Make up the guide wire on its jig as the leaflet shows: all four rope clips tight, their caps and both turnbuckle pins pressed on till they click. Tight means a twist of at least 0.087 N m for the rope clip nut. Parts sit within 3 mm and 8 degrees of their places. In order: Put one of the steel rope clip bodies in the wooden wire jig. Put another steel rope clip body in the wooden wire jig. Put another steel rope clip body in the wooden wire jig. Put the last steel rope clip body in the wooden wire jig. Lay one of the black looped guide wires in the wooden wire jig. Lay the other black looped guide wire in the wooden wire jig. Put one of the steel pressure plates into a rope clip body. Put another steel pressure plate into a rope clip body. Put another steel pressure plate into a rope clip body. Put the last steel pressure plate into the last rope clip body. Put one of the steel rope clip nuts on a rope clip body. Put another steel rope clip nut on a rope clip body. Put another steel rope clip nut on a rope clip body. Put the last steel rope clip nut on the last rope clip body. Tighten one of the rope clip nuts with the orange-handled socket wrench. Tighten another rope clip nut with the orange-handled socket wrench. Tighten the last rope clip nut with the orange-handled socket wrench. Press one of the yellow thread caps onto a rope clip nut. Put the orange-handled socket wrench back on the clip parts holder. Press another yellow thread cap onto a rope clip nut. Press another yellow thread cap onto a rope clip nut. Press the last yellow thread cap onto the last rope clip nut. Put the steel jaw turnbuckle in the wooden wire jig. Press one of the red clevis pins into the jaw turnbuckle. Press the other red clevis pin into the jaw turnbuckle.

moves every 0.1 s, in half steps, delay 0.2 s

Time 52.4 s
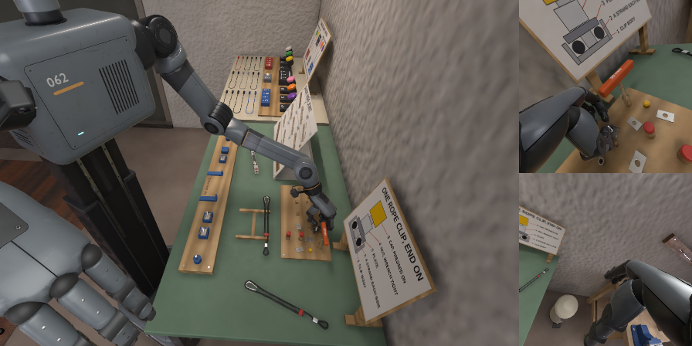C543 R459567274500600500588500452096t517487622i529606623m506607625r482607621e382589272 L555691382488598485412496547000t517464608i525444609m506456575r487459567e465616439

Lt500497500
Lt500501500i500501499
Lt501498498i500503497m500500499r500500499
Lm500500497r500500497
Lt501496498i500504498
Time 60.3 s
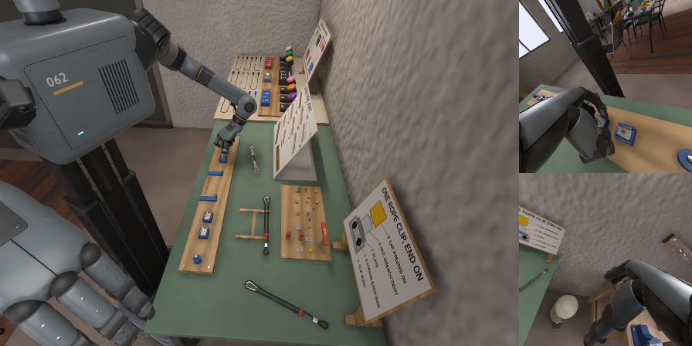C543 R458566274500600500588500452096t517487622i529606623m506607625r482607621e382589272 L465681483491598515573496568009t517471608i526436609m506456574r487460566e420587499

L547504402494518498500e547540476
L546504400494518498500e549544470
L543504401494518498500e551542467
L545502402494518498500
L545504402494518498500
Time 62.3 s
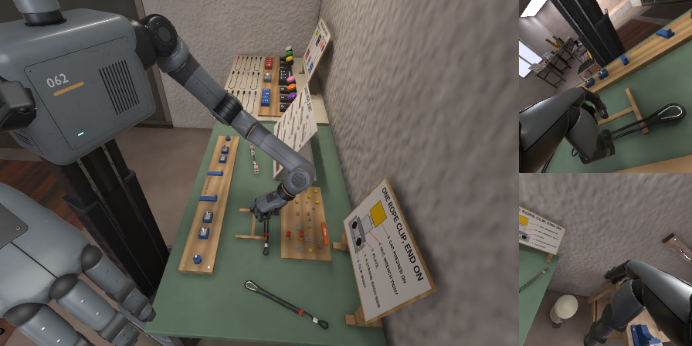C543 R459567273500600500588500452096t517487622i529606623m506607625r482607621e382589272 L508686389501600500599499516009t517472608i526436609m506456574r487460566e473610444

hold
hold
hold
L499508504
L499518509
L499522509
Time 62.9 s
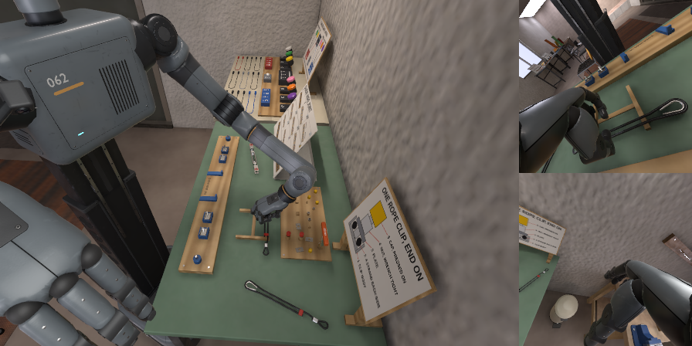C543 R459567274500600500588500452096t517487622i529606623m506607625r482607621e382589272 L509687388501600499599499516009t517472608i526436609m506456574r487460566e474610442

L500520507500502500500
L499522504
L499522502
L500522500
L500520500
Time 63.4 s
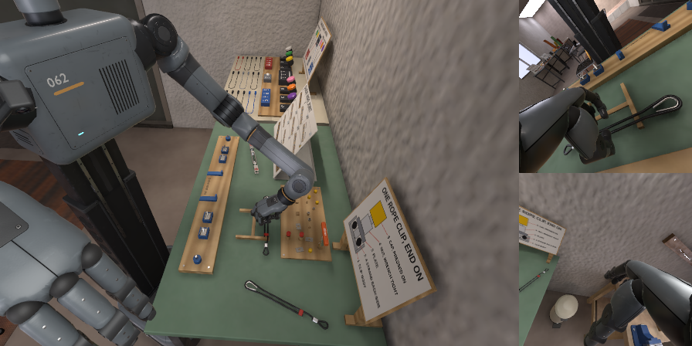C543 R459567274500600500588500452096t517487622i529606623m506607625r482607621e382589272 L508692390501600500599500515009t517472608i526436609m506456574r487460566e474610441

L500514500
L500508500
L500504500
L500502500
hold
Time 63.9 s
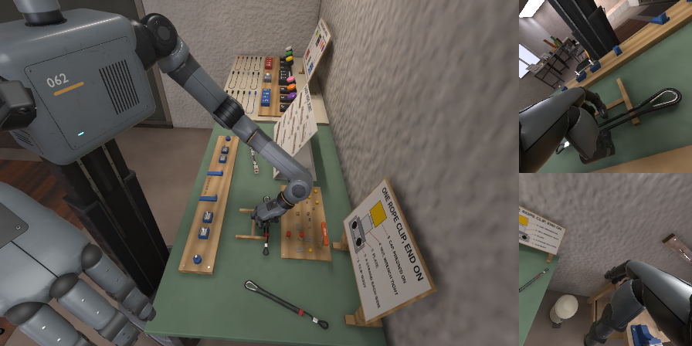C543 R459567274500600500588500452096t517487622i529606623m506607625r482607621e382589272 L508697390501600500599499515009t517472608i526436609m506456574r487460566e475610438

hold
Lt500497500i500503500
Lt500495500i499506500
hold
Li499506500
Lt500501499i500502498
Lt501499498i500503497m500500498r500500498
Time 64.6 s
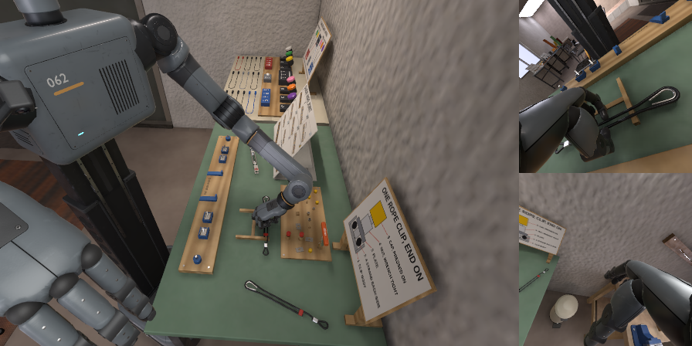C543 R459567274500600500588500452096t517487622i529606623m506607625r482607621e382589272 L508697390501600500599499515004t517468608i525440610m506456574r487460566e475610438

Lt501497498i500503497m500500497r500500497
Lt501495498i500504498m500500497
Lm500500497r500500497
Lm500500497r500500497
Lm500500497
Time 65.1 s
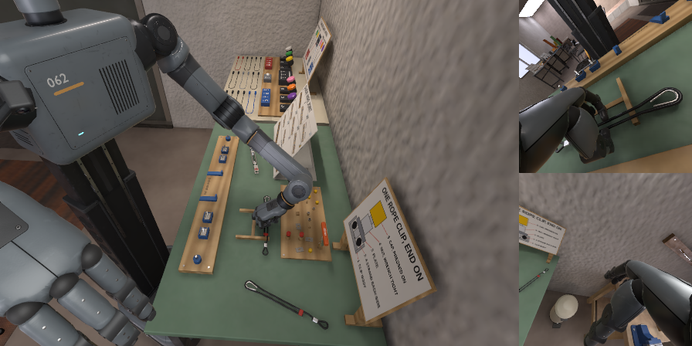C543 R459567274500600500588500452096t517487622i529606623m506607625r482607621e382589272 L509697390501600500599499515003t517469607i525442608m506456571r487460563e475610438

L500498500i500504499m500500497r500500497
L500486500m500500497
L496474499
L476468496t501495499i500504499m500500497r500499498
L453466495e464516539
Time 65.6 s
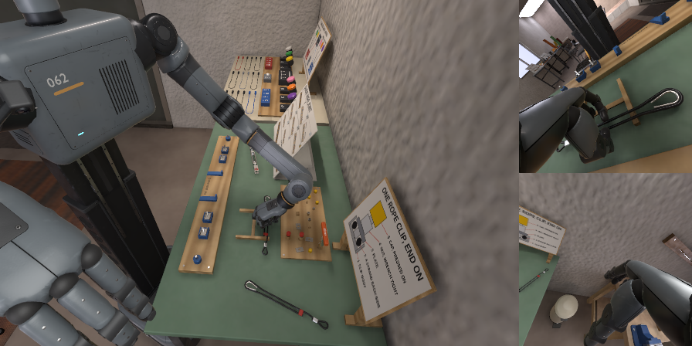C543 R459567274500600500588500452096t517487622i529606623m506607625r482607621e382589272 L508695390501600500599499515002t517468607i525443608m506456567r487459559e474610440

L427470490499502497500
L408474486m500499499r500499499
L396476485
L393476483498500499500
L396480483499502497500
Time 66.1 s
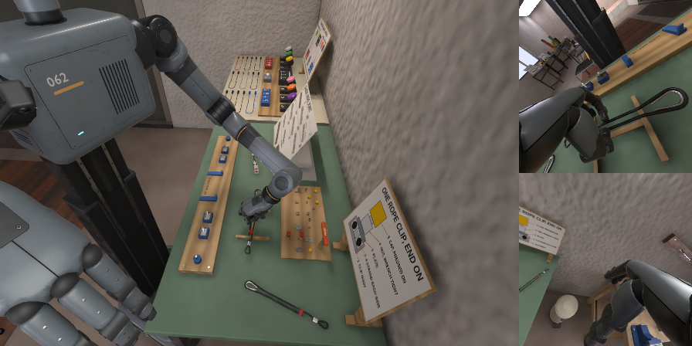C543 R459567274500600500588500452096t517487622i529606623m506607625r482607621e382589272 L494688388503600499599498514002t517468608i525443609m506456564r487458557e465614450

L402482484e450514524
L411484486e453512516
L421486488500500500500
L436490491
L448494491498502499500
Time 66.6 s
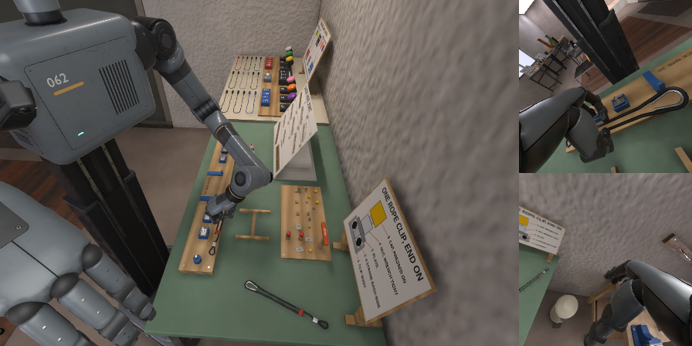C543 R459567274500600500588500452096t517487622i529606623m506607625r482607621e382589272 L466682384505600499599496513003t517468608i525443609m506455564r486458557e451618458

L463502494
L478510497
L489508498
hold
hold
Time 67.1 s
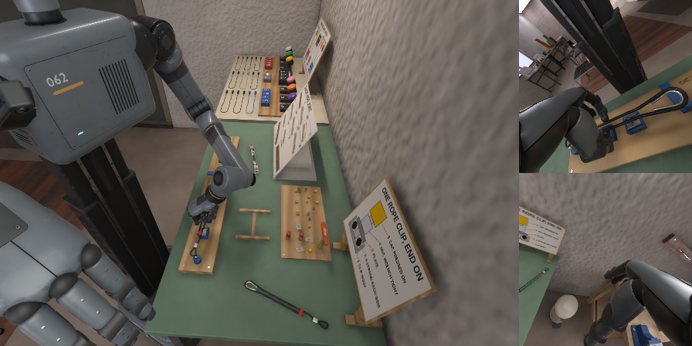C543 R458567274500600500588500452096t517487622i529606623m506607625r482607621e382589272 L454682382506600498599495512003t517468608i525443609m506455564r486458557e445619460

hold
Lt501495497i500503499r500499499
hold
hold
L500500500501498496500
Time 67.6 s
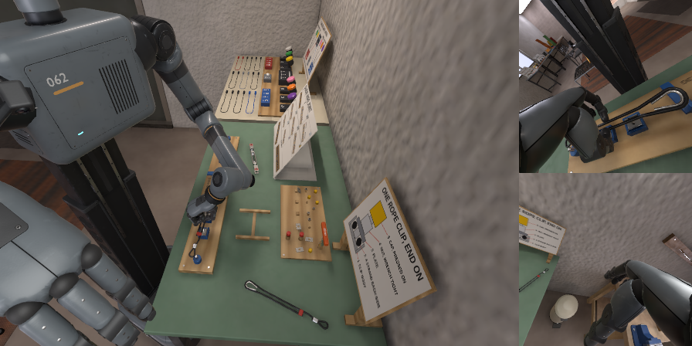C543 R459567274500600500588500452096t517487622i529606623m506607625r482607621e382589272 L454682382505600498599495512002t517468608i525443609m506455564r486457556e445619460

L499500502500498486500
L497500501500498478500
L497502501500498478500
L497502501500498478500
L499502502500498478500
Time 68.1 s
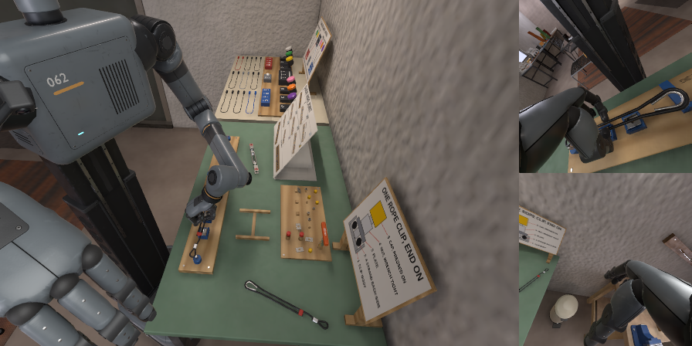C543 R459567274500600500588500452096t517487622i529606623m506607625r482607621e382589272 L454682382517599498598484514002t517468608i525443609m506455564r486457556e444618463

L499502502501498484500
L497506501
L500508500499500497500
L500510500
L500510500
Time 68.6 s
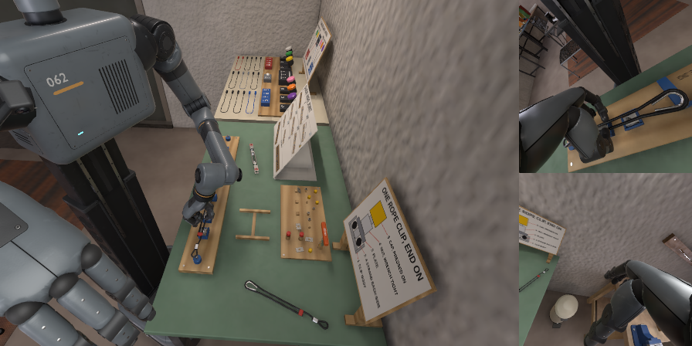C543 R458567274500600500588500452096t517487622i529606623m506607625r482607621e382589272 L454684382530596499594471515002t517468608i525443609m506455564r486457556e443617465

L500510500
L500510500
L500510500
L500510500e493504496
L500510500
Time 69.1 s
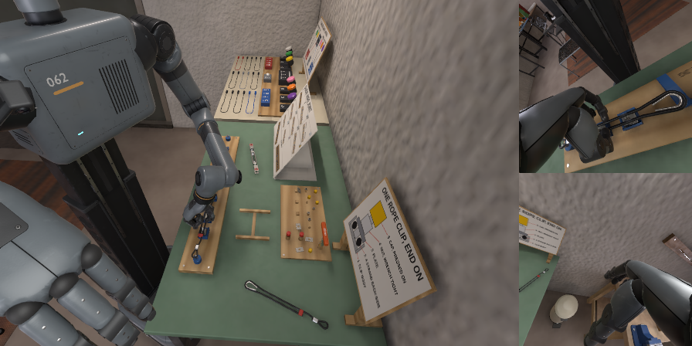C543 R459567274500600500588500452096t517487622i529606623m506607625r482607621e382589272 L454686382530595499594471515003t517468608i525443609m506455564r486457556e443618464

L500510500
L500510500
L499508502
L499508502
L499508502
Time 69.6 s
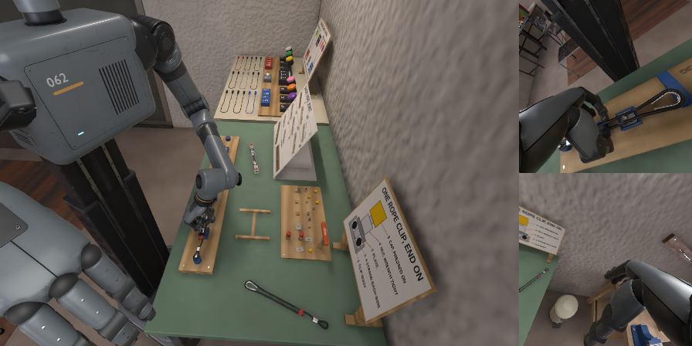C543 R459567274500600500588500452096t517487622i529606623m506607625r482607621e382589272 L454689382530595499594471515003t517468608i525443609m506455564r486457556e442618463

hold
hold
hold
L500500500t501497499i500501500
Lt499500500i500501500
Lt500501500i500499500
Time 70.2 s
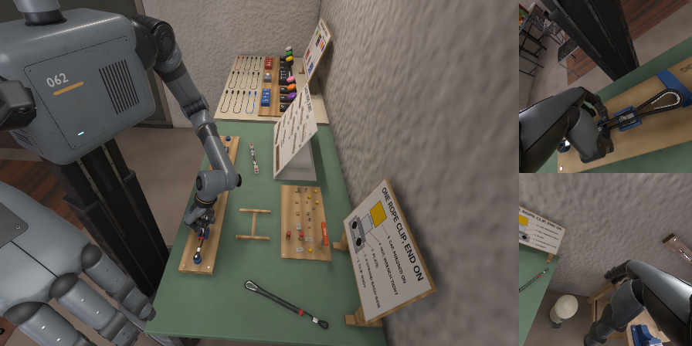C543 R459567274500600500588500452096t517487622i529606623m506607625r482607621e382589272 L454690382530595499594471515003t517468608i525443609m506455564r486457556e442618463

Lt500502500i500498500
Lt500503500i500497500
Li500495500m500500502r500501502
Lt500501500m500501506r500502506
Lt501499500m500500506r500503506
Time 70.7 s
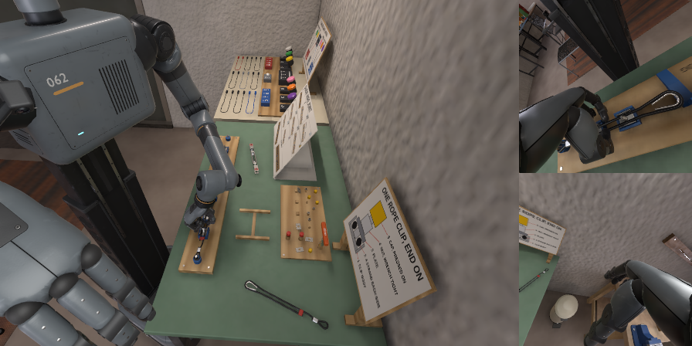C543 R458567274500600500588500452096t517487622i529606623m506607625r482607621e382589272 L454691382530595499594471515006t516471608i525440609m506455564r486457556e442618463

Lm500500506r500502507
Lm500500506r500501505
hold
Lr500500502
hold
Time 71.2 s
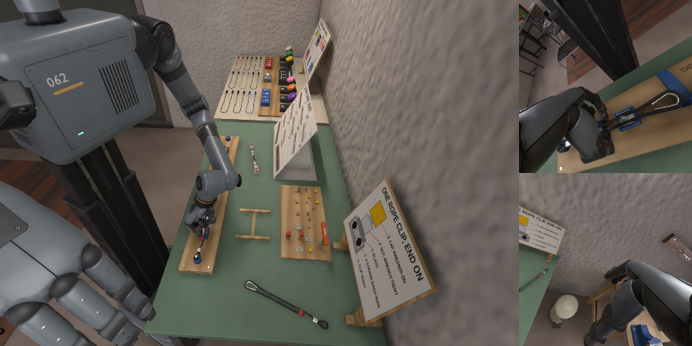C543 R459567274500600500588500452096t517487622i529606623m506607625r482607621e382589272 L454691382530595499594471515007t517470608i525437609m506456573r487460565e442618463

L500488500t500501500i500499500
L500470500
L508458491499494502500
L525456474498486503500
L542466456497478505500
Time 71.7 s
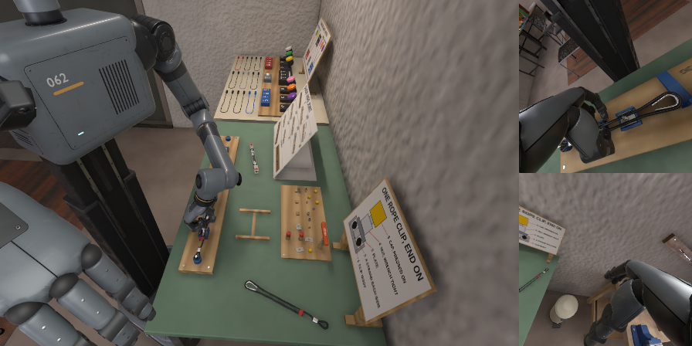C543 R459567274500600500588500452096t517487622i529606623m506607625r482607621e382589272 L454686382530595499594471516008t517471608i525436609m506456574r487460566e442618464

L553484447497470508500
L559498441496466509500e509516443
L559506441494466508500e508516442
L556508442493466507500
L556508442494466506500
